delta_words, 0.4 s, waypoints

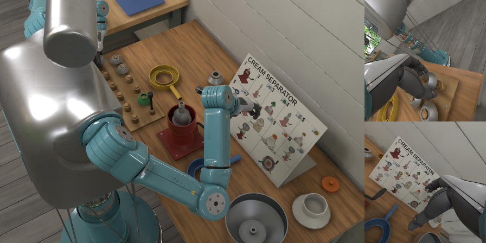R 170 1042 792, 0 100 0, 86 0 51, 96, tips 15 -12 123, 21 106 124, 4 106 125. L -378 1267 1308, 0 100 -1, 1 1 100, 53, tips 15 -11 125, 21 -79 126, 4 -79 125. Base. Camera 1333, -1 80 61, 100 1 0

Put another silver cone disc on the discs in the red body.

R right 0 L right 96 up 55 near 99 tipaway 0 close 15t500496500i500502500m500501500
